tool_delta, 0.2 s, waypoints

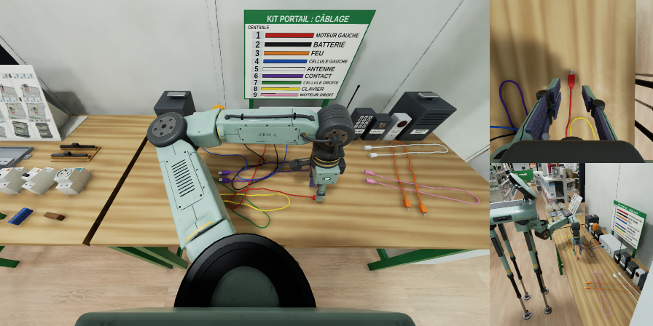R 231 450 264, 21 98 -3, -12 0 -99, 38. Base. Head 0 50. Camera 510, 0 77 64, 100 0 0

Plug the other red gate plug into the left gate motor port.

R498500512500500501485 B500500500
